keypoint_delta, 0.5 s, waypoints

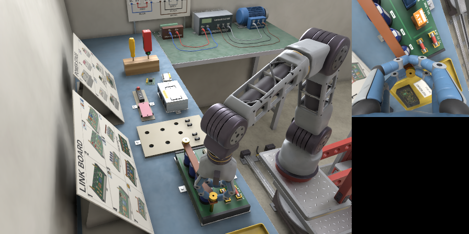R 106 618 455, 1 100 7, 98 0 -20, 0, tips 18 -8 142, 18 3 140, -18 16 146, -18 -16 146. Base. Camera 715, 0 62 79, 100 0 0

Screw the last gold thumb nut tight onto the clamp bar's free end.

R507499493528501508500501467t500497501i500502502m500486495r500514495 B500500500
